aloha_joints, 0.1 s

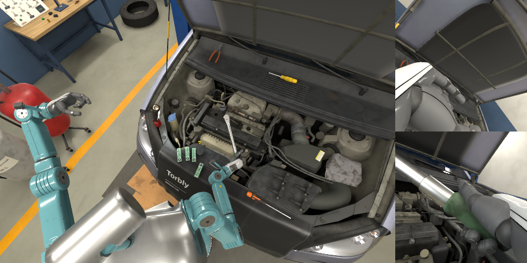R joints -27 13 16 116 -51 -70 115, 266 -556 909, 43 -51 -74, -23 -86 46, 0, tips 66 99 72, 22 37 73, 5 33 64. L joints 97 1 -2 23 97 -99 27, 531 38 1460, -73 -68 -1, -68 73 0, 25, tips 15 -19 124, 15 -74 125, 6 -43 74. Torso joints 397. Base. Camera -33 -241 2006, 46 -13 -88, -38 -92 -7
[1.701, 0.021, -0.042, 0.406, 1.696, -1.733, 0.471, 0.26, 0.015, -0.019, 0.124, 0.015, -0.074, 0.125, 0.006, -0.043, 0.074, -0.463, 0.227, 0.284, 2.022, -0.898, -1.218, 2.010, 0.00, 0.066, 0.099, 0.072, 0.022, 0.037, 0.073, 0.005, 0.033, 0.064, 0.397, 0.000, 0.000, 0.000]

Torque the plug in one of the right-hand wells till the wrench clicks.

[1.722, 0.022, -0.044, 0.360, 1.694, -1.737, 0.447, 0.26, 0.015, -0.019, 0.124, 0.015, -0.074, 0.125, 0.006, -0.044, 0.073, -0.422, 0.225, 0.264, 2.010, -0.890, -1.287, 1.921, 0.00, 0.064, 0.096, 0.080, 0.022, 0.037, 0.066, 0.005, 0.039, 0.055, 0.397, 0.000, 0.000, 0.000]
